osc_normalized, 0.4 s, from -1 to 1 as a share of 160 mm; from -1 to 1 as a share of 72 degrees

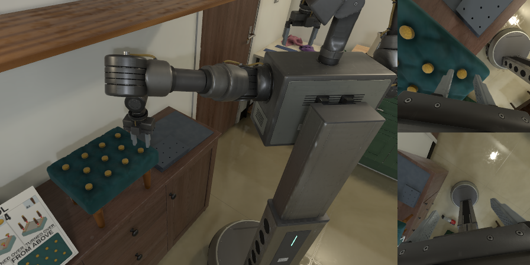R 381 -67 582, 0 0 -100, 0 -100 0, 110. L 139 604 262, 0 0 -100, -31 -95 0, 43. Base. Camera -652 525 970, 76 -14 -64, -14 -99 6

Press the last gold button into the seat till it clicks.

[0.000, -0.002, 0.000, 0.000, 0.000, 0.000, -1.00, 0.201, -0.206, 0.329, 0.000, 0.000, 0.000, -0.10, 0.000, 0.000, 0.000]
